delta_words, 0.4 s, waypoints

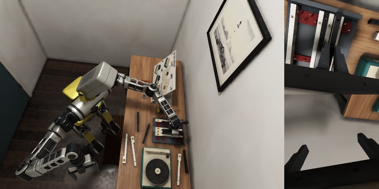R -180 1089 132, 23 91 -36, 93 -9 37, 110. L 399 1299 464, 25 97 -1, -5 0 -100, 10. Base. Camera 1404, 10 85 51, 99 -11 0

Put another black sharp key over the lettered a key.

R right 0 L right 2 down 10 tipaway 0 close 10 B500500500
